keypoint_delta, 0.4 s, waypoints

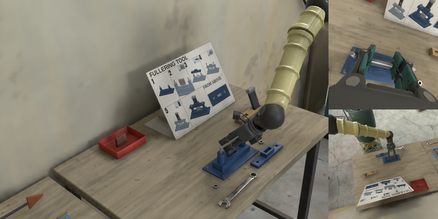R 201 901 1292, -49 73 47, 69 0 72, 49. Base. Camera 988, -3 50 86, 100 5 0

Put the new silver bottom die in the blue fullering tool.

R501505502510500510490500489
